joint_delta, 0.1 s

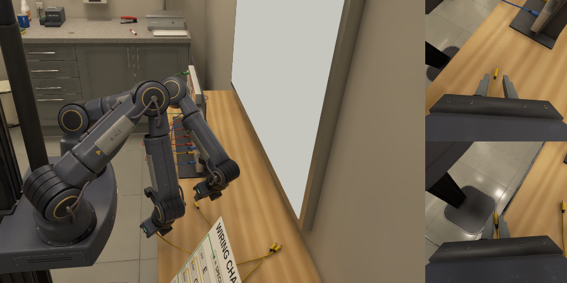R joints -39 68 -46 124 -98 -58 -14, 297 -53 56, -24 52 -82, 81 57 12, 11. L joints -13 75 17 70 128 -87 -8, 472 79 74, -27 51 -82, 88 47 0, 30. Torso joints 582. Base. Camera 330 -993 950, 14 85 -51, 99 -14 4

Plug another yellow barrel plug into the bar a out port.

R500500500500500500500490 L501501498506493507496500 B500500500
